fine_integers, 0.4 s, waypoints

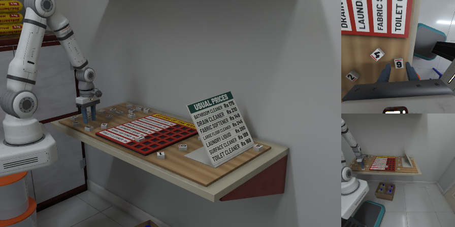R 378 119 929, 0 0 -100, -91 -41 0, 41. Base. Camera -110 -1522 1501, 47 82 -31, 86 -50 -1
37825,11854,92862,26416,-16995,92,4079,0,0,0

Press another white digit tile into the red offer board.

37373,12780,91403,26922,-16336,66,4079,-15,0,1
